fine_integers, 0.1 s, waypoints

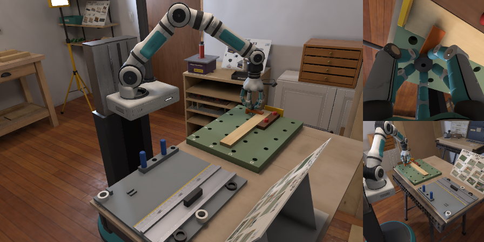R 475 430 943, 0 0 -100, -41 -91 0, 33, tips 0 -26 146, 25 -8 147, 14 20 146, -13 19 146, -23 -6 147. Base. Camera 1155 -700 1523, -65 60 -46, 70 72 -5
47477,42994,94332,30707,-6522,18,3303,0,-2630,14606,2465,-780,14663,1366,2001,14604,-1309,1893,14618,-2314,-611,14650,0,0,0

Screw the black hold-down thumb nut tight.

47388,43016,94321,31336,1595,8,3605,0,-2715,14538,2547,-811,14581,1477,2069,14517,-1409,2093,14518,-2514,-612,14550,7,46,0
